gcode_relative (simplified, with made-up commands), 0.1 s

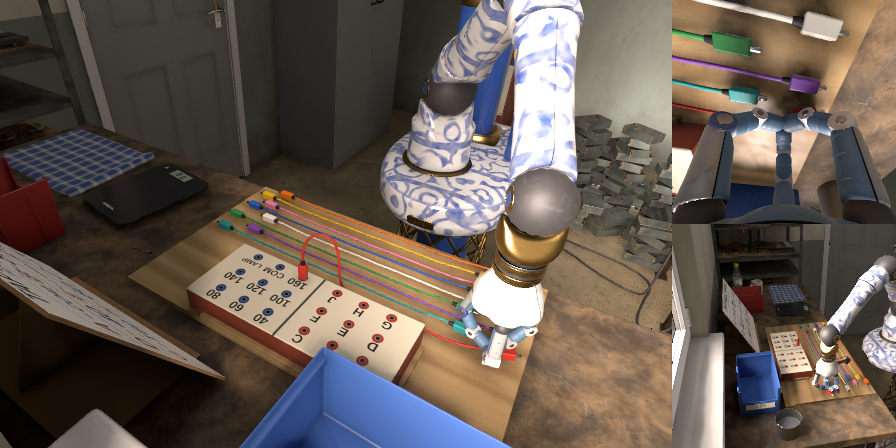R 503 253 22, 0 0 -100, 33 94 0, 0, tips 0 -9 132, 6 2 131, -7 3 133. Base. Camera 968 263 521, -71 -41 -58, -52 85 3

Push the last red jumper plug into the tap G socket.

G91 G1 X-0.3 Y-0.3 Z7.2 A2.0 B1.1 C-2.1 S5.9
M100 (thumb) 0.0 -4.0 0.6
M100 (index) 4.1 2.5 0.8
M100 (middle) -4.0 2.5 1.0
